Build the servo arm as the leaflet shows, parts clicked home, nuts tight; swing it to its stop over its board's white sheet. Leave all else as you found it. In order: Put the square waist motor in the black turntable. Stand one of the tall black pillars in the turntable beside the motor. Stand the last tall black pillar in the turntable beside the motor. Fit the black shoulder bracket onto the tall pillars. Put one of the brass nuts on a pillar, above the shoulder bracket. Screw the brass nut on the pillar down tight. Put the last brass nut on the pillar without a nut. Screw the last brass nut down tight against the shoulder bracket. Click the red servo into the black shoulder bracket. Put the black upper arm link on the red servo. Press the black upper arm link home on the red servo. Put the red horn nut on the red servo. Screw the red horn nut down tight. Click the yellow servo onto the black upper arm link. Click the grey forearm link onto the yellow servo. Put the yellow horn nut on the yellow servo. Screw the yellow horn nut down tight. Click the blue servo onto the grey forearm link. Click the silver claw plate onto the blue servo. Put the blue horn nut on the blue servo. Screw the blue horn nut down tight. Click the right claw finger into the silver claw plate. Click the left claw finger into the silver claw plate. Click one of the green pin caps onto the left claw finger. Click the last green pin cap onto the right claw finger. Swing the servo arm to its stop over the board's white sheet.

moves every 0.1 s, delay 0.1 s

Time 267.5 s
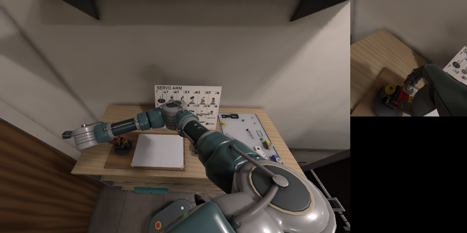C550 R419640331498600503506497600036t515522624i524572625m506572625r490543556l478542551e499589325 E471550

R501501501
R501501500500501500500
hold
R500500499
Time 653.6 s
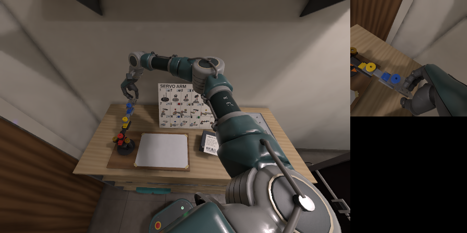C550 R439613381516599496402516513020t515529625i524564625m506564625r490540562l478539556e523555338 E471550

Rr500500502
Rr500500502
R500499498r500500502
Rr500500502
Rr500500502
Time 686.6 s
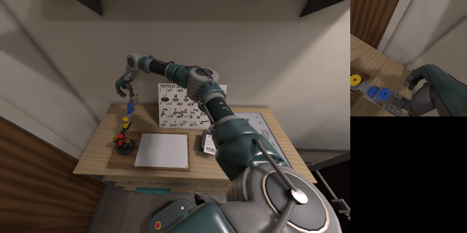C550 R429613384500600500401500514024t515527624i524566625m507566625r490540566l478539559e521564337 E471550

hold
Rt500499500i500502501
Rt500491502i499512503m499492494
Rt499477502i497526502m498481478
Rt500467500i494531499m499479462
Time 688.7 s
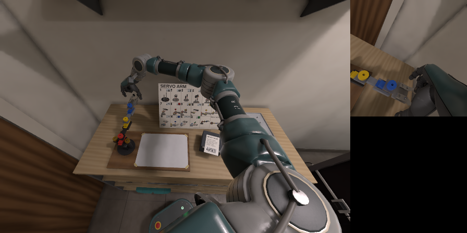C550 R440612380500600500404500526052t515500624i515592625m506543574r490540566l478539559e537562338 E471550

R548505482500517500500t500514500i500487500e551494490
R549505484499518500500t500513500i500488500e548494487
R550506485499518500500t500511500i500488500
R551507487499518499500t500509500i500490500
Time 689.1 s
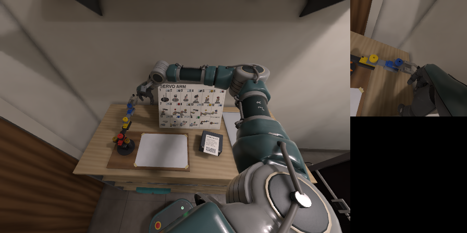C550 R461615374499600501414499551029t515516624i515576625m506543574r490540566l478539559e560559334 E471550

R551507488499518499500t500508500i500495500
R550508489500518499500t500502500i500496500
R550508490500518500500t500503500
R550508491500518500500i500496499
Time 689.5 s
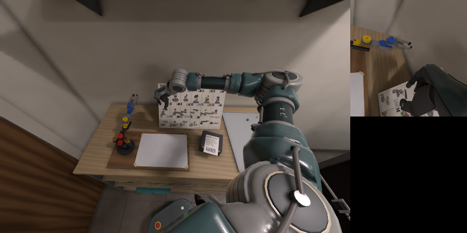C550 R484618369500600501431499573016t515525624i515568625m506543574r490540566l478539559e579560325 E471550

R551508492499518499500t501509498i501490498m500500498r500501498l501500498
R551508494499518499500t500502500i500498500m500501500r500501500l501500500
R551508495500518500500i499503501m500500501
R551509496500518500500t499497501m500500501l500500501
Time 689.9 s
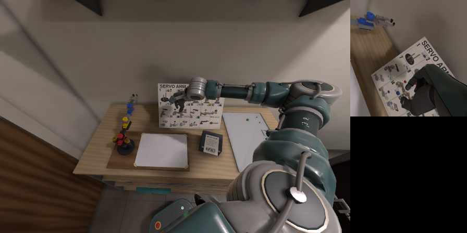C550 R507622367500600501454499589007t516531623i516561624m506543573r490540565l479539558e594561313 E471550

R551509496500517499500r500500501
R551509498500517499500
R551510499500518500500
R551510500500518500500
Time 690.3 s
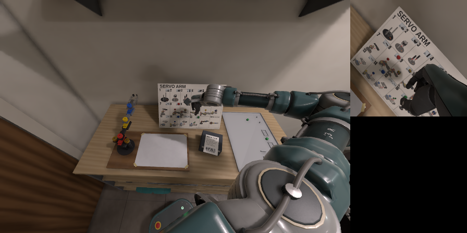C550 R532626366500600501483499598012t515528624i515566626m506544574r490540566l479539559e606559297 E471550

R551510500500518499500e514498476
R551510501499518499500e511499478
R551510503500518500500e509498481
R551511504500518500500e508498484
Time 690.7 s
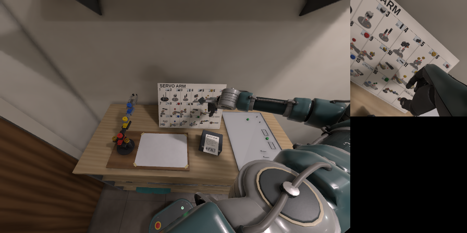C550 R552630367500600500507499600012t515528624i515566626m506544574r490540566l479539559e610557289 E471550

R551511506500518499500e506498487
R550511507500518499500e504498491
R550512507500518499500e503499494
R549512508500517500500
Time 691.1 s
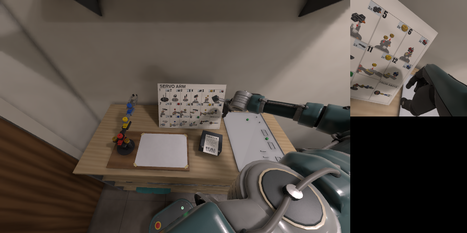C550 R575636370500600500534500594012t515528624i515566626m506544574r490540566l479539559e612557283 E471550

R549513509500517500500
R549514510500517499500
R548514511501517499500
R548514512501517499500
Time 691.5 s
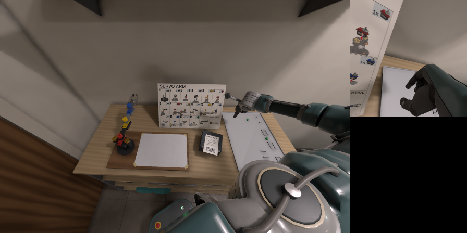C550 R597642374500600500557500582012t515528624i515566626m506544574r490540566l479539559e612557284 E471550

R547515513500517499500
R545517514500516500500
R543519515500515500500
R538519514501513499500
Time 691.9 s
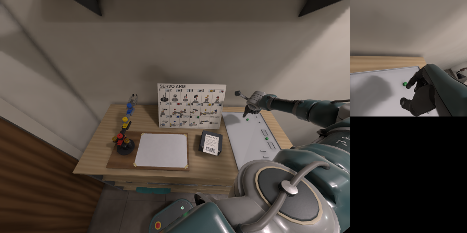C550 R617649380499600500576500565012t515528624i515566626m506544574r490540566l479539559e609558292 E471550

R530520511501511499500
R519520507500507499500
R509519503500503499500
R502511500
